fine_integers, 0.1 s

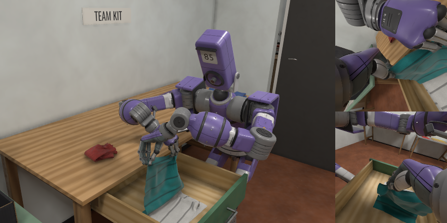R 413 -60 896, -37 7 -93, 3 100 6, 0, tips 12 42 125, 21 50 125, 3 53 127, -12 47 122. L 580 -64 919, 34 0 -94, 1 100 0, 0, tips 14 -40 125, 22 -52 126, 8 -49 125, -12 -47 121. Base. Camera 1343 557 1491, -77 -54 -35, -58 81 3
41265,-5969,89629,-294,-27584,-945,0,1159,4171,12453,2093,4955,12535,322,5288,12686,-1248,4663,12171,57959,-6414,91900,65,27993,-50,0,1440,-4036,12542,2165,-5199,12615,779,-4891,12528,-1231,-4716,12141,0,0,0

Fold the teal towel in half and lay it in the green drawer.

41179,-3948,87925,-302,-27641,-933,0,1962,7741,10569,1868,3055,11539,486,3845,11934,-1261,4802,12197,57842,-4636,90198,159,28038,-231,0,1980,-7812,10588,1893,-2942,11530,467,-3849,11941,-1226,-4705,12112,2,-10,-1
